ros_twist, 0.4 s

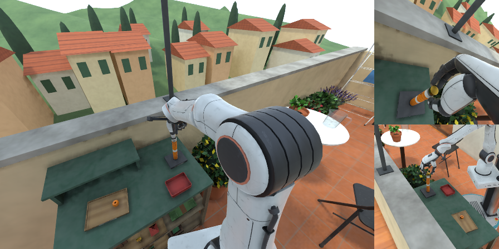R 636 96 1002, -1 1 -100, 99 -17 -1, 35, tips 21 38 176, 34 95 178, 9 95 178, -14 57 94, -30 55 84. Base. Camera 26 140 1566, 77 -15 -62, -20 -98 0

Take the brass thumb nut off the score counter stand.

twist: {linear: {x: 0.001, y: 0.000, z: 0.001}, angular: {x: -0.01, y: 0.00, z: -1.12}}
gripper: {position: 0.035}
thumb: {thumb_x: 0.000, thumb_y: 0.000, thumb_z: 0.000}
index: {index_x: 0.000, index_y: 0.000, index_z: 0.000}
middle: {middle_x: 0.000, middle_y: 0.000, middle_z: 0.000}
ring: {ring_x: 0.000, ring_y: 0.000, ring_z: 0.000}
little: {little_x: 0.000, little_y: 0.000, little_z: 0.000}
cmd_vel: {linear: {x: 0.000, y: 0.000}, angular: {z: 0.000}}
